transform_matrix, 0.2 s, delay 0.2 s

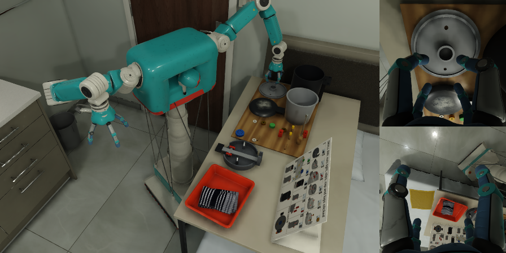R 320 -494 450, 0 0 -100, 0 100 0, 126, tips 0 -73 123, 72 0 123, 0 72 123, -72 0 123. L 160 630 101, 1 -2 -100, 30 95 -2, 64, tips 0 39 123, 39 0 123, 0 -39 123, -38 0 123. Base. Camera 1149 -697 1239, -59 40 -70, 59 81 -3
right matrix: -1.000 0.000 -0.001 0.320 0.000 1.000 0.001 -0.494 0.001 0.001 -1.000 0.450; gripper: 0.126; thumb: 0.000 -0.073 0.123; index: 0.072 0.000 0.123; middle: 0.000 0.072 0.123; ring: -0.072 0.000 0.123
left matrix: -0.953 0.302 0.006 0.160 0.302 0.953 -0.018 0.630 -0.011 -0.015 -1.000 0.101; gripper: 0.064; thumb: 0.000 0.039 0.123; index: 0.039 0.000 0.123; middle: 0.000 -0.039 0.123; ring: -0.038 0.000 0.123
base: 0.000 0.000 0.000

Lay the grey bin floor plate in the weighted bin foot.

right matrix: -1.000 0.000 -0.001 0.320 0.000 1.000 0.000 -0.494 0.001 0.000 -1.000 0.450
left matrix: -0.955 0.296 0.010 0.159 0.296 0.955 -0.009 0.631 -0.013 -0.006 -1.000 0.092; middle: 0.000 -0.038 0.123
